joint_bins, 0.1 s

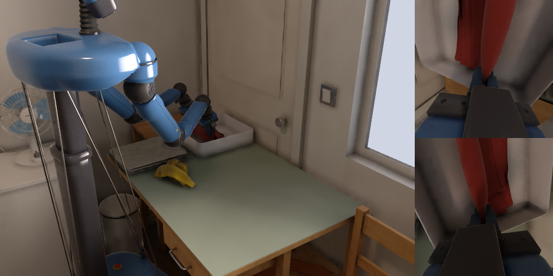R joints -22 32 75 -1 -82 -57, 669 21 95, 40 14 -91, 91 -21 36, 13. L joints 0 34 72 5 -85 -103, 710 200 94, 36 -9 -93, -90 21 -37, 13. Torso joints 662. Base. Camera -717 -1399 949, 63 66 -41, 72 -70 -2

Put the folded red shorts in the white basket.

128 129 124 131 126 129 22 128 129 125 126 125 128 8 128 128 128 128
